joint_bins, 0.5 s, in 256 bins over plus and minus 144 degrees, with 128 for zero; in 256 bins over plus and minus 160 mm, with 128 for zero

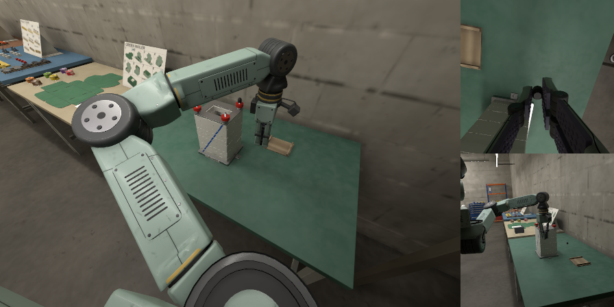R joints -63 110 74 107 66 98 46, 669 39 209, 1 -1 -100, -100 7 -1, 14. Torso joints 600. Base. Camera 234 23 572, 67 20 -71, 28 -96 0

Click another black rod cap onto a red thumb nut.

126 131 125 113 128 136 142 0 128 128 128 128
